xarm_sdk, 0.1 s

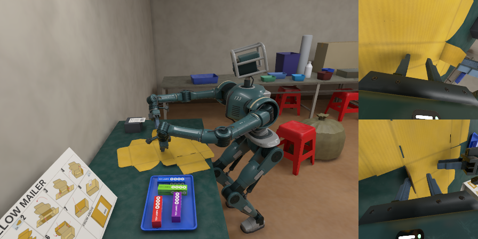R 605 -77 75, -3 56 -83, -6 82 56, 42. L 608 64 29, -1 -58 -82, -2 -82 58, 41. Base. Camera 765 1159 672, -22 -89 -39, -97 26 -4
right.set_servo_cartesian([604.5, -77.1, 74.6, 145.7, 0.6, -176.3])
right.set_gripper_position(324)
left.set_servo_cartesian([607.5, 64.1, 29.5, 144.9, -0.1, -1.1])
left.set_gripper_position(319)
base.move(0.0, 0.0, 0.0)

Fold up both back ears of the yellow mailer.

right.set_servo_cartesian([604.1, -54.6, 72.1, 143.3, 0.3, -176.4])
right.set_gripper_position(323)
left.set_servo_cartesian([607.6, 63.8, 23.4, 144.9, 0.1, -1.1])
left.set_gripper_position(324)
